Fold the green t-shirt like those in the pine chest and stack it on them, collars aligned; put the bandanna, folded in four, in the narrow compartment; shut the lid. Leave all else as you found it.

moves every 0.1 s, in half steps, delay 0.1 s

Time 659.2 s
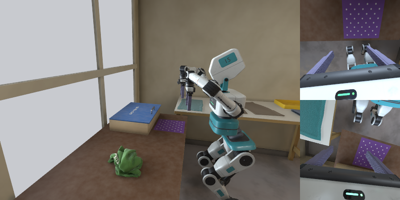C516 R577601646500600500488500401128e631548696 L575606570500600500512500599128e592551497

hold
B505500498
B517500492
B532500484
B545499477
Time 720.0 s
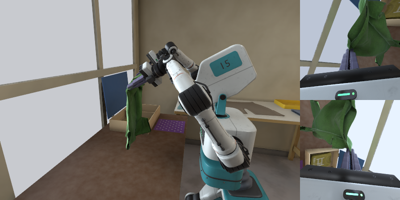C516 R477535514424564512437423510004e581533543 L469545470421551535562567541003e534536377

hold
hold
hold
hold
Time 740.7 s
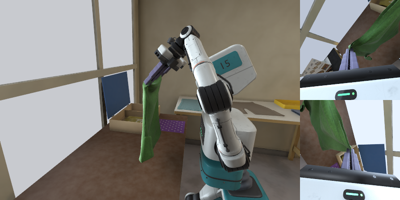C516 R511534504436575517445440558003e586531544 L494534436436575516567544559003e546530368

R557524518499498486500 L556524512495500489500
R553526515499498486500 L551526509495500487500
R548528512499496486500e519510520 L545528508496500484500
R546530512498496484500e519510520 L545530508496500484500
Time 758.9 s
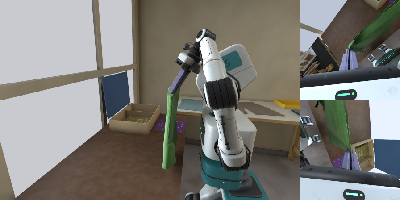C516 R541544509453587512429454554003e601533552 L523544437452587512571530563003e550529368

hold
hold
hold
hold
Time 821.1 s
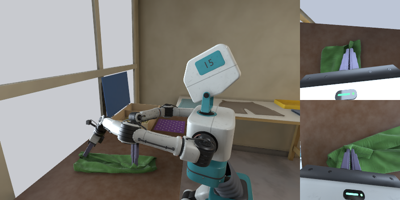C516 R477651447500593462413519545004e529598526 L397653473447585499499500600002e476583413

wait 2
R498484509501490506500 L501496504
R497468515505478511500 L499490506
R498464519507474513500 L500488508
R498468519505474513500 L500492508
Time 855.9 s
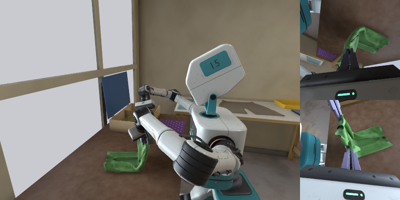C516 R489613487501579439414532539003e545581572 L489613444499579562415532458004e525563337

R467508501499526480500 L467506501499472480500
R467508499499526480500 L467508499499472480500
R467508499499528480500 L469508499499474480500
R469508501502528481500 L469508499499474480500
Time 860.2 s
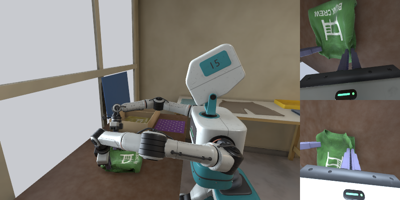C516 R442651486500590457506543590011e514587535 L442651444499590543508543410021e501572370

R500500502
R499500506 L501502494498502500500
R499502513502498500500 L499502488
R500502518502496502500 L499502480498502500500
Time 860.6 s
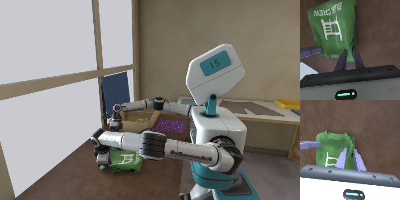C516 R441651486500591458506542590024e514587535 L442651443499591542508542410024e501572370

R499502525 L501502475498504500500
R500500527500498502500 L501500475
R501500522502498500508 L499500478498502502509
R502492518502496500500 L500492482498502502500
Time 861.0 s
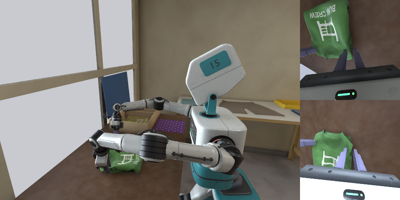C516 R441651491500591459503541591024e514587537 L442651439500591541506541409024e501573368

R503482514502496502517 L503480487498504500518
R503464512502498502500 L504464489496504501500
R504450509504498501509 L504450489496502501510
R504438507504498501500 L504438491496502501500
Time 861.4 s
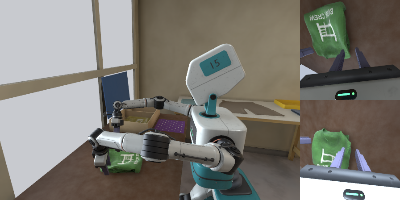C516 R442647495501592460501540592041e515585538 L443647435499592539503539408042e503570366

R503438505502496502500 L503436493
R501460504 L502460498498502500500
R500488502 L500488500
hold
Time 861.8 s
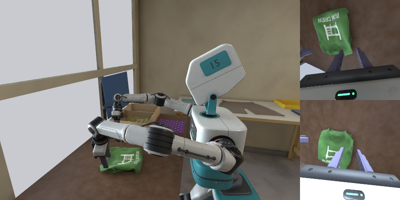C516 R442635496500593462498538593050e516580537 L443635433499593538502538407050e505565366

hold
R500500500
hold
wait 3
R500514490506500499497 L498514511496500501497
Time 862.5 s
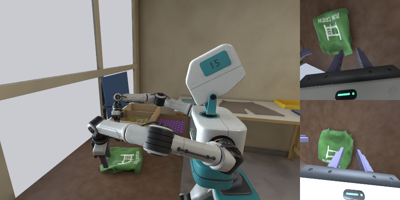C516 R442635496500593462499538592050e516580537 L443635434499593537501537407050e505565366

R498530482510500500500 L499530521492500500500
R498536482510500500500 L499536523490500500500
R498534484510500500495 L498534519490500500493
R497532488511500502500 L499532513490500500500e488514527
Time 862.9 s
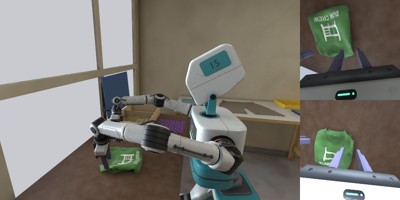C516 R442641493501595468499532595042e514581534 L443641438500595532501532405042e503566371

R498534492511500502500 L498534509490500500500e489516523
R499536496 L499536506
R501538496 L499538504498500500500
R502534498 L500534502
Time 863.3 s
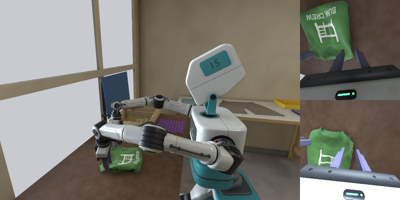C516 R442649491500597474498526597042e513582532 L443649439500597526501526403042e501569376

R500526500 L500526502
L500512500
R500504500 L500504500
hold
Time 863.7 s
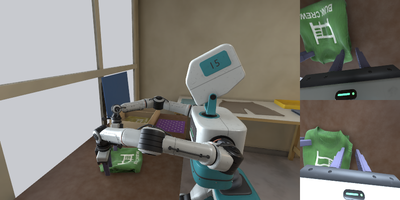C516 R442654491500597474498526596042e513585533 L443653440500597526501526403042e500572376

R500500500500500500493 L500500500500500500493
hold
hold
hold
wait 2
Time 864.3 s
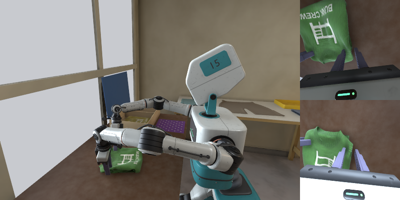C516 R442654491500597474498526596035e513585533 L443653440500597526501526403035e500572376

R500500500500500500493 L500500500500500500493
hold
L500502500
hold
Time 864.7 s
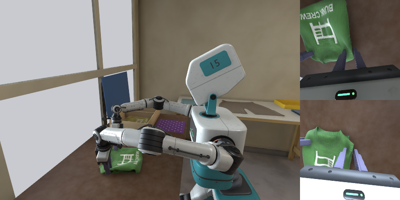C516 R442654491500597474498526596028e513585533 L443653440500597526501526403028e500572376

R500500500500500500493 L500500500500500500494
L500500500
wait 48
R500502500500500500493 L500500500500500500492
hold
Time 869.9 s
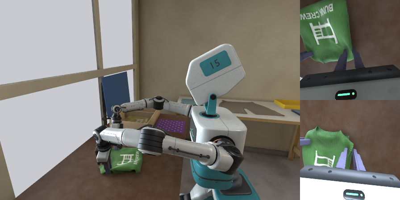C516 R442654491500596474498526596021e513585533 L443654440500597526501526403022e500572376

L500500500500500500492
hold
hold
hold
R500500500500500500493 L500500500500500500493
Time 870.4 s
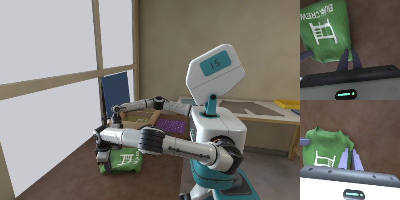C516 R442654491500596474498526596014e513585533 L443654440500597526501526403014e500572376

R500500500500500500493 L500500500500500500493
R500500500500500500495 L500500500500500500495
hold
hold
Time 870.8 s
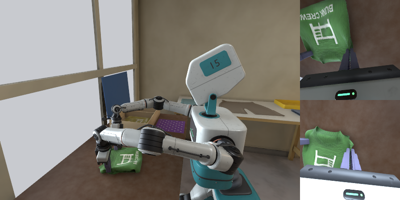C516 R442654491500596474498526596005e513585533 L443654440500596526501526404003e500572376

hold
hold
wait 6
R504484499496496501500 L504484501504504501500
R508468498492490502500 L508468500509510504500
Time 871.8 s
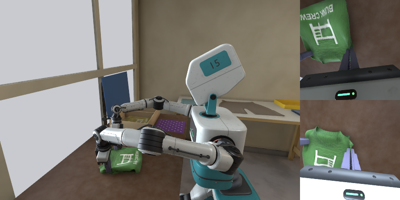C516 R442654491500596474498526596003e513585533 L443654440500597526501526403003e500572376

R512460499491488504500 L510462500511512504500
R512462499489488505500 L511462502511512504500
R510462498488488503500 L511462502509512504500
R510464498490490502500 L511464502509510504500
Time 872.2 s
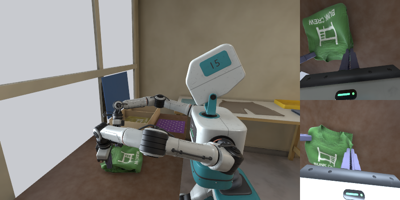C516 R444646491500594467490533594003e515583538 L445646440499594533493533406003e502570370

R506478499494494501500e508490508 L506478501506506501500
Re504492501
hold
R500500500
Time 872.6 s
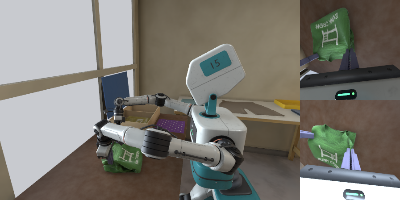C516 R445641490500593463485537592003e517581539 L446641440499593537488537408003e503569367

hold
hold
hold
R510484500495488507500 L510484500504512507500
R522468499492476512500 L522466499507524513500
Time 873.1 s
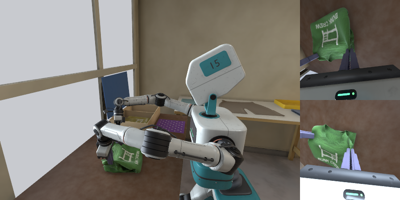C516 R446641490500593462484537591003e517580541 L446641441500593537486537408003e504568366

R527460500493472514500 L526458498507530513500
R526462498492472512500 L524462499507530513500
R524466499492472512500 L525468501507528513500
R527468500493470514500 L527466500507528513500
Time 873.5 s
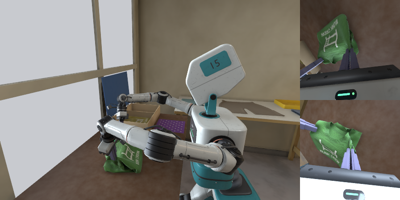C516 R451633490499591458464539585003e521578546 L451634440498591542466539414003e506567360

R529470500493470514500 L527468500507528513500
R527472500492472512500 L527472500507528513500e515494476
R527474500492472512500 L527476500507528513500
R529476500493472514500 L529478502507528513500
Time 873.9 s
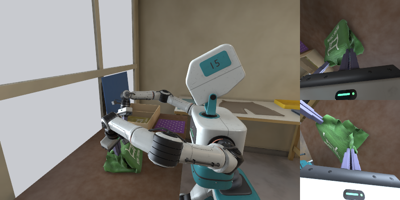C516 R456627490499588453443539572003e525578552 L457627441498588547445539426003e510566354

R529480500495470515500 L529480500505530515500
R527482500496470517500 L529480500504532518500
R527482500496470517500 L529482500502532518500
R529484502498468517500 L527484502502530518500
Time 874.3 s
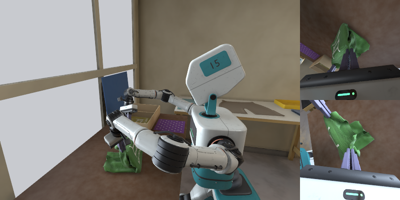C516 R463622490500586449424533556003e529578558 L463622441499586551425533442003e513566349

R529484502498468519500 L529486502502530518500
R530486504498470519500 L529484500504532520500
R531488503496468519500 L529486502504532520500
R531490501496468517500e519504518 L529490502502530518500
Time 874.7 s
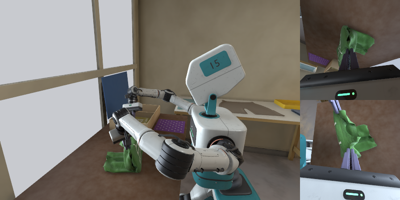C516 R469618490499584446409522536003e533579562 L470618442498584554410522462003e515567345

R529492502498470517500e518502516 L531492503502530518500
R529494502498472517500e518506516 L529492502502530518500
R519498502498482511500e510504510 L518496500502518510500
L506500499500506502500
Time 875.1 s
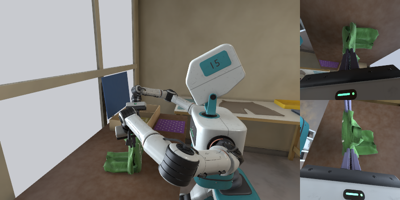C516 R476616490500583444401509513003e537581566 L476616442498583556402509484003e517569341

R498500500502498500500
hold
R500500502
hold
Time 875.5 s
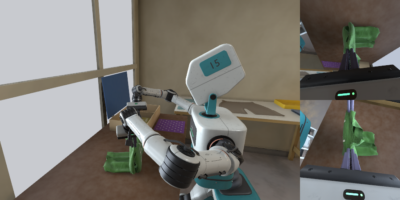C516 R476616490501583444401508510003e537580566 L477616442499583556401508487003e517569341

B497500500
B486500500
B471500500
B461500500
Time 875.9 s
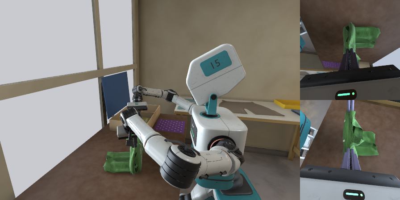C516 R478617490501583444401508510003e540580566 L479617442499583556401508487003e519569341

B460500500
B469500500
B486500500
hold
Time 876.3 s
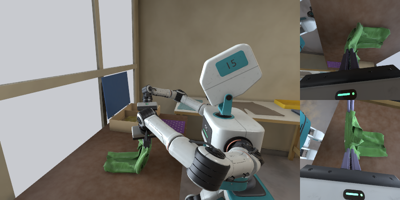C516 R495616488500583444401507510003e556580564 L496616440499583556401507487003e536569339

hold
hold
hold
hold
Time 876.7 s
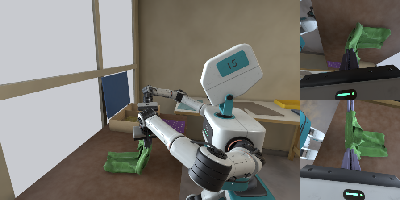C516 R495616488501583444401508510003e556580564 L495616440499583556401508487003e536569339

hold
R500500500500500500500 L500500500500500500500
R502500500500498502500 L502500500500502502500
R511504502502486508500 L511504502498514509500
R519506504504474516500 L521506501495526515500
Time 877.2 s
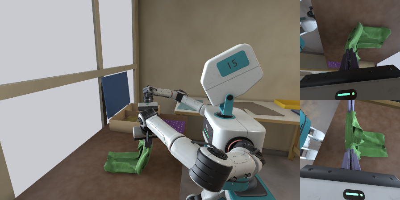C516 R496617488501583444400505506003e556581565 L496617441499583556401505491003e536569339

R524508505504470520500 L525508503496530519500
R526510504504470520500 L525508503496532519500
R526512504504468520500 L525512503496532519500
R526512504504468518500 L525514503496532517500
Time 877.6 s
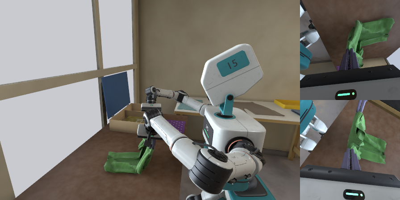C516 R501618489501584446401492486003e558582567 L501618441499584554401492512003e536570338

R527514502504468518500 L525514503496532519500
R527516502504468520500 L525514503494532520500
R525516503504468520500 L527514502494530520500
R525516503504468520500 L527516502496530517500e502496500
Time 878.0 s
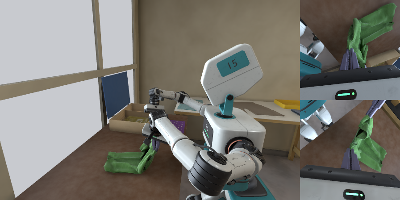C516 R507622489501586449411477460003e562585570 L508622442499586551410477538003e535571338

R527518502506470517500 L527518500495530515500
R529518500507472515500 L527518500493530516500
R529520500507470515500 L529522502491530514500
R529524502507470513500e510502506 L529524502493530514500
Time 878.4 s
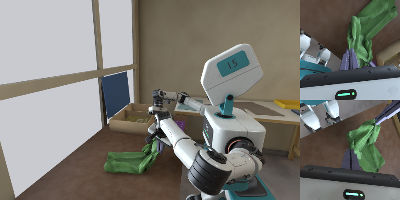C516 R512626489501588453424470443003e564587571 L513626443500588548422470555003e535571338

R529526502507470513500e510502506 L529526500493530514500
R529526500507470515500e510504506 L529528500493530514500
R528528498507470515500 L531528499493530514500
R528530498507472513500 L529530500493528514500
